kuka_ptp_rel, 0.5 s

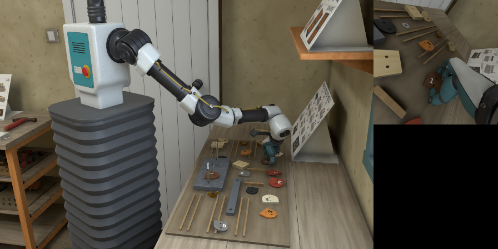R joints 24 36 53 68 -71 -76, 461 -462 810, 0 0 -100, 69 73 0, 30, tips 15 16 108, 16 77 108, 6 44 68, -10 40 60, -21 40 55. Torso joints 440. Base. Camera -810 -1215 1486, 68 66 -32, 68 -73 -4

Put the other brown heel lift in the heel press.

PTP_REL {A1 -2.25, A2 1.48, A3 5.61, A4 0.73, A5 -0.99, A6 4.06}
GRIP(14.8)
SET_middle({middle_x 0.0, middle_y 1.0, middle_z -1.2})
SET_ring({ring_x 0.2, ring_y 1.7, ring_z -2.0})
SET_little({little_x -0.5, little_y 2.1, little_z -2.4})
